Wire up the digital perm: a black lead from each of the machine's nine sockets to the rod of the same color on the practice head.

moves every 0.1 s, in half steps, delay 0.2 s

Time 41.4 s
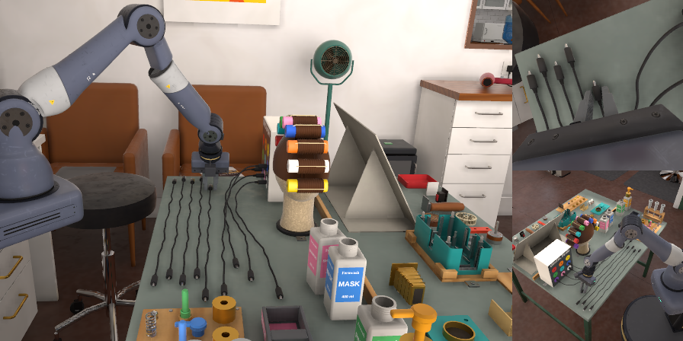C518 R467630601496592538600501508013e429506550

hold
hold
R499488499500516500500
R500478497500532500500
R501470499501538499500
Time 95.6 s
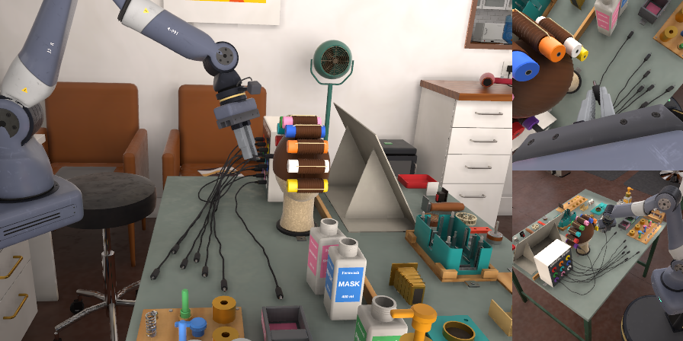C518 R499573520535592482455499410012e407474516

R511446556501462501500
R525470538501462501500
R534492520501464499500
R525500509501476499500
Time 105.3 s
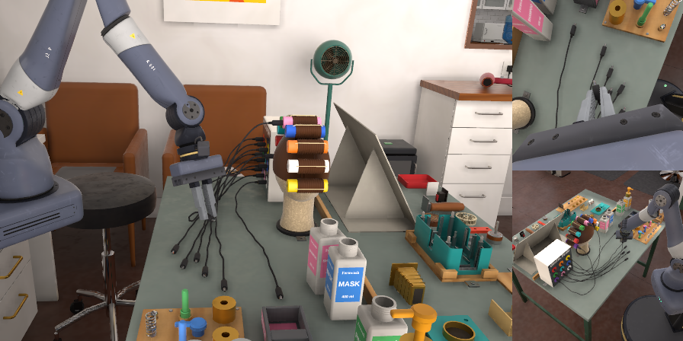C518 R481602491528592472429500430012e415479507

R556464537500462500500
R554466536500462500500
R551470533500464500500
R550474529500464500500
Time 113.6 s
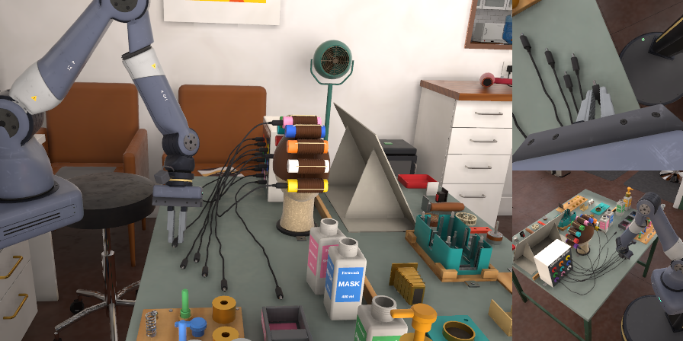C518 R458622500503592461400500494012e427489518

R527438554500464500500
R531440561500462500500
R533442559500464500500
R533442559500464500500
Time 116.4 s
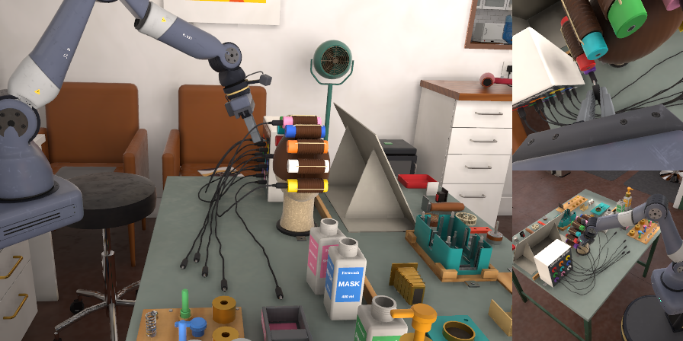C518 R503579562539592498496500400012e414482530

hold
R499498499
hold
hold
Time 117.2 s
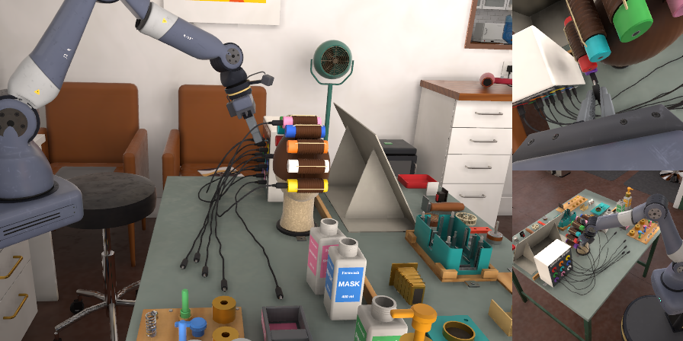C518 R506579561538592503507500400012e416483529

R518498500
R516498501
R517498499
R521498500
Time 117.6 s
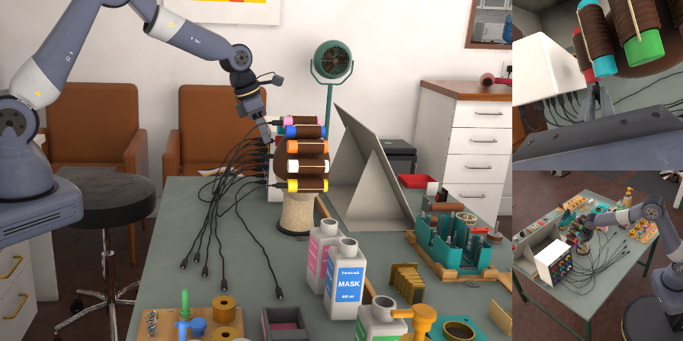C518 R510579562538592504510501401012e419485529

R526498502
R528498501
hold
hold
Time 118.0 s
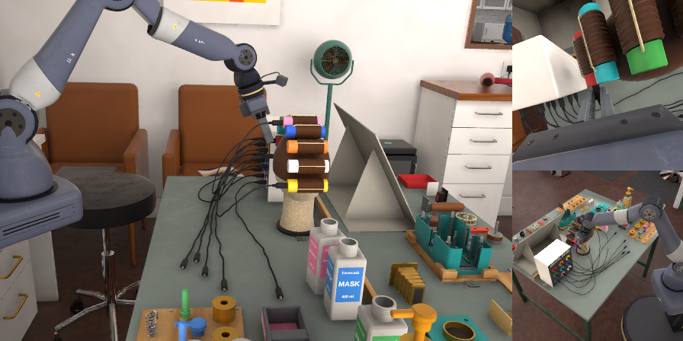C518 R511579562536593504510500401012e421486530

R511498499
R501498499501500493510
R500498497500500494507
hold
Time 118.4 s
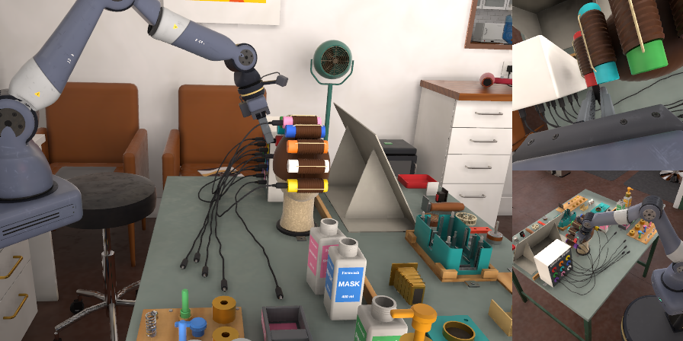C518 R511579562537593504511500401012e420486529

hold
R496496502
R490480499
R481464497500502500500
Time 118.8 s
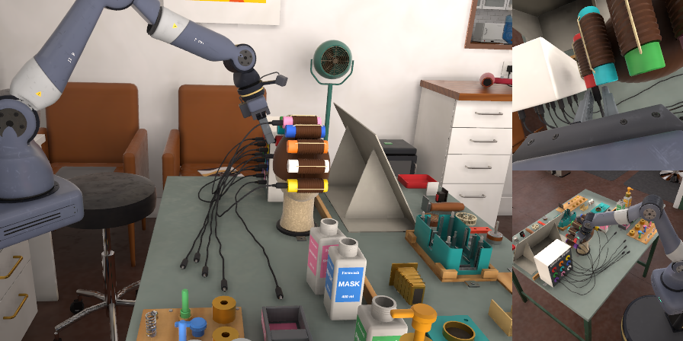C518 R511578562539592504510500401019e420485529

R460466494500514500500
R440480486500528500500
R425496467500534500500
R421512447500534500500
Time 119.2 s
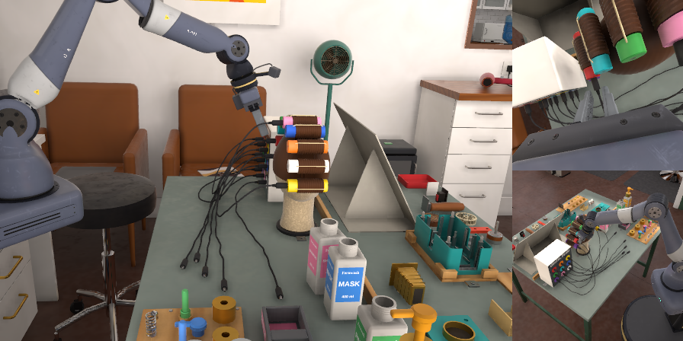C518 R504573560539592500500500400019e412480528

R424526429500536500500
R434534418500536500500
R441540417499534501500
R445542415499534501500
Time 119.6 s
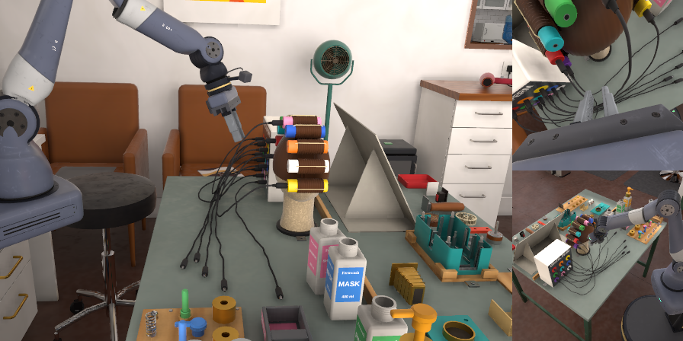C518 R486579544538592489471500404019e403474523

R457544410500534500500
R473546408500534500500
R484548405500536500500
R491550403499536501500
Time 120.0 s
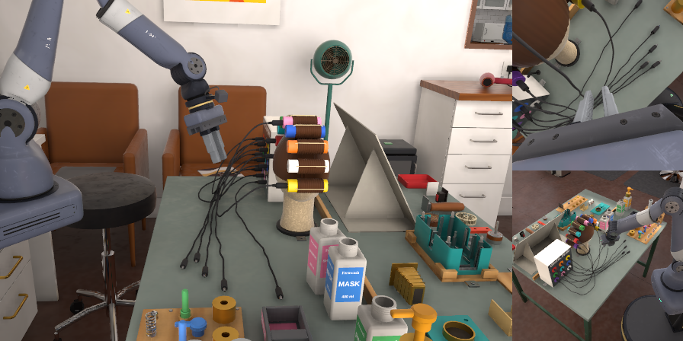C518 R479587527534592481451501413019e402473519

R497550402499534501500
R497550402500534500500
R495550404499534499500
R495548404499534499500
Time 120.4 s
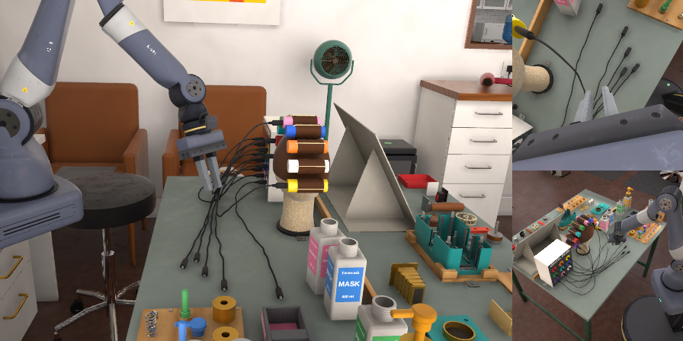C518 R478598506528592473430500429019e411477514

R497548405500534500500
R495548407500534500500
R496548421499534499500
R497548435499534499500
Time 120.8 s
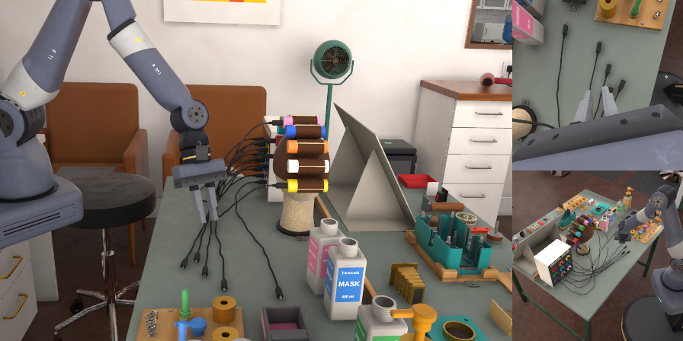C518 R477609485520592467414500449019e421483505

R498546458499534501500
R500542479499532501500
R500526494500520500500
hold
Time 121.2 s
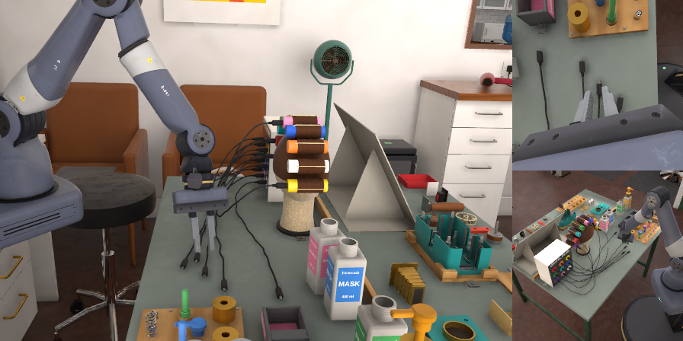C518 R477621475510592462403500474019e430491501

hold
hold
hold
hold
R501498501
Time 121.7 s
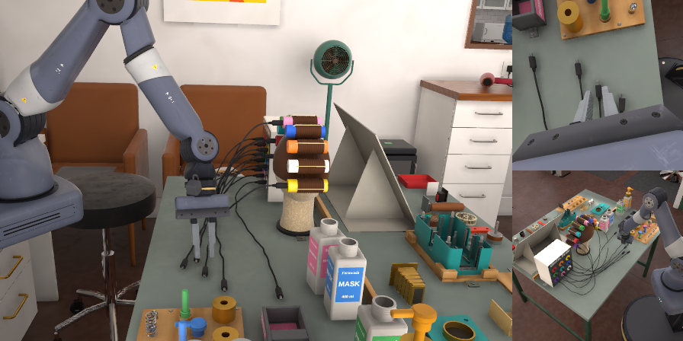C518 R477621475510592462403500475019e431492501

hold
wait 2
R497522500499516499500
R497542500499530499500
R497544500500528500500
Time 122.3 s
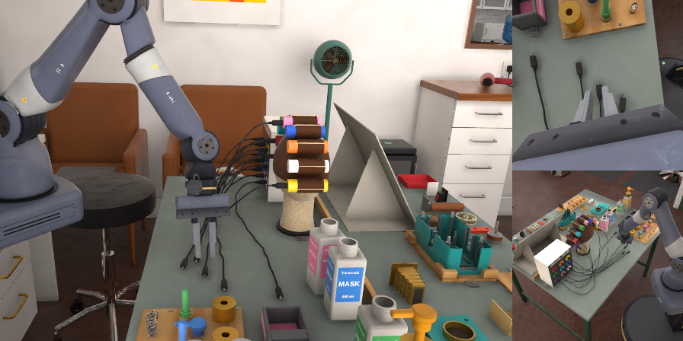C518 R477622476508592462402500479019e432493501

R499530501500518500500
R500516500
R500506500500502500500
hold
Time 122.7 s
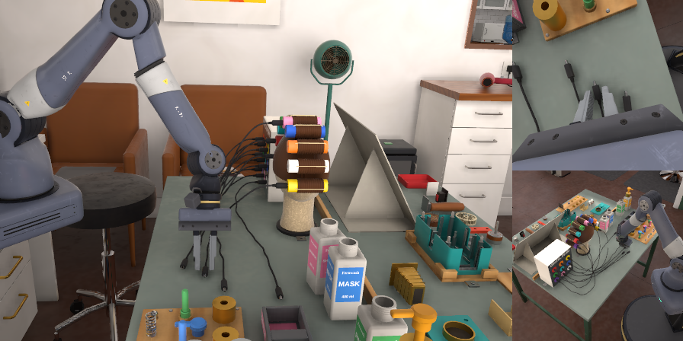C518 R477629476503592461400500494019e438500501

hold
R497498500500500500481
hold
hold
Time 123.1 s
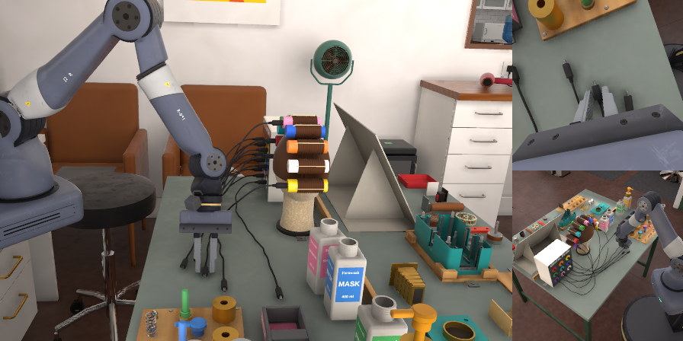C518 R477630476502592461400500494015e438500501

hold
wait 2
R500474503500486500500
R499448510500470500500
R500430530500464500500
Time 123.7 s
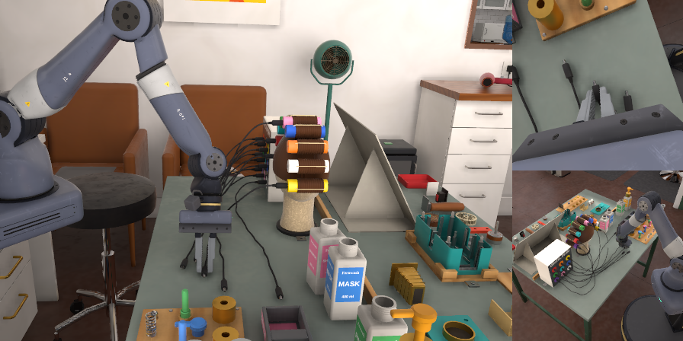C518 R477629476503592461400500493012e436498501

R503422551500464500500
R502422566500466500500
R504424576500466500500
R505426580500464500500
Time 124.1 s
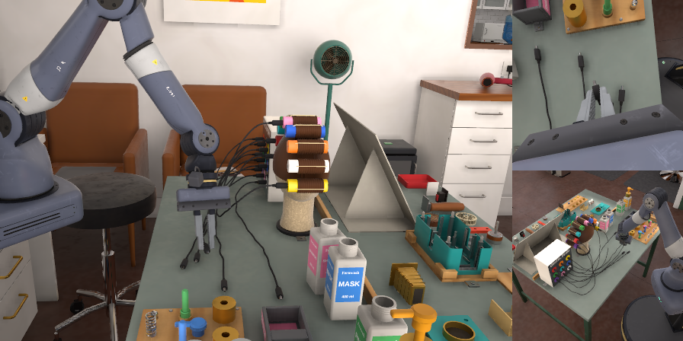C518 R477612486514592463407500464012e424486507

R503424583501464501500
R503426581501466501500
R504426582500466500500
R506426583500464500500
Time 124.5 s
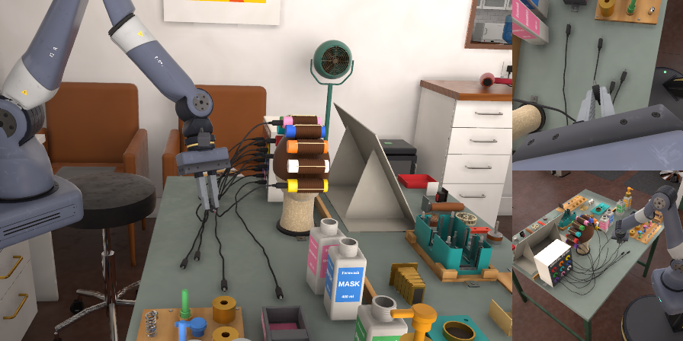C518 R478597501522592467418500443012e411477513

R505426580501464501500
R511430583501464501500
R517436586501466501500
R531450588501466499500
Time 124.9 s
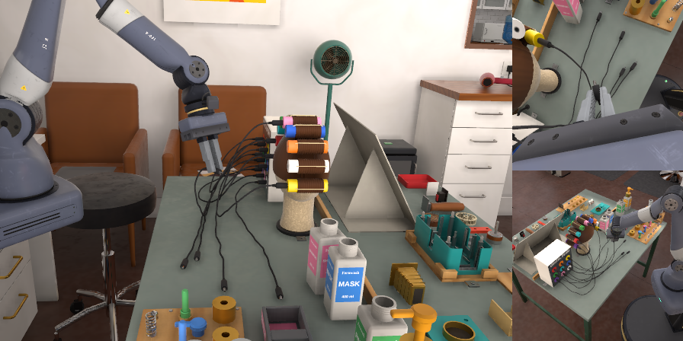C518 R479581519530592474436500423012e399471517

R546462590501464499500
R553472591500464500500
R555476588501464501500
R555482577503464500500
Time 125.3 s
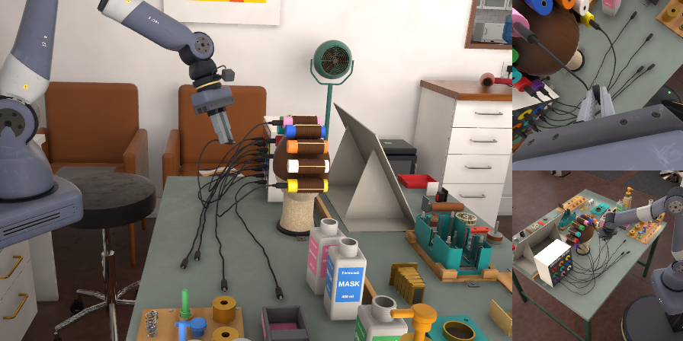C518 R487571539535592483458500409012e401473522

R554488562501464499500
R550498540501466499500
R545504522501468499500
R527504506501478499500
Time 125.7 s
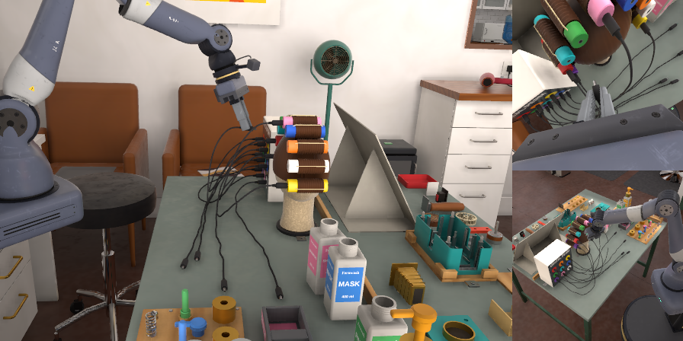C518 R499568554538592494484500401012e408477526

R508500500
hold
hold
hold
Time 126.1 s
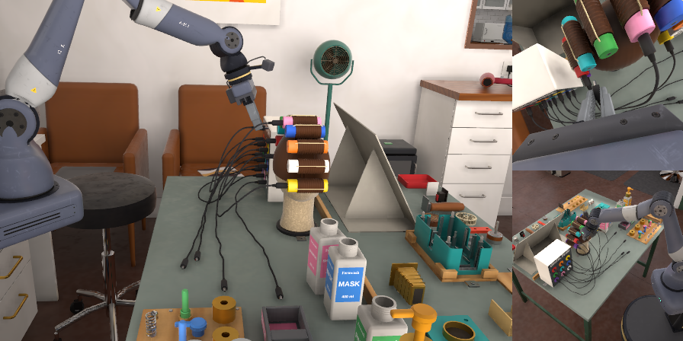C518 R504569556539592499496501400012e410478526

hold
hold
R497500497
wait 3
R514498496499484501500
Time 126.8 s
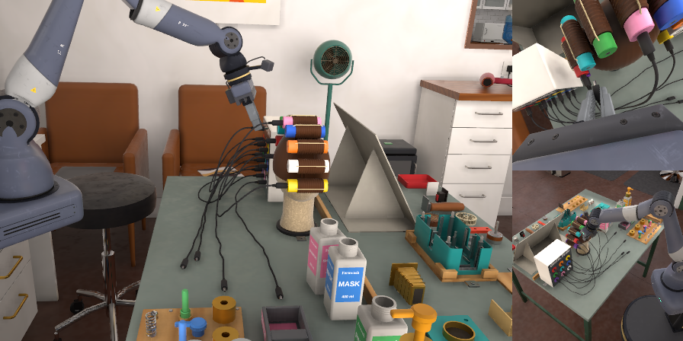C518 R503569556539592499496501400012e410478526

R528498496497472500500
R530500497500480500500
R523500499500492500500
R518498500
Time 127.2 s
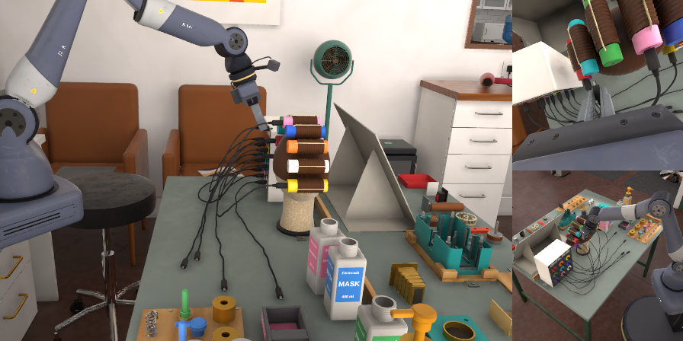C518 R508569555538592503509500400012e413480525

R517498502
R518498500
R521498500
R524498500
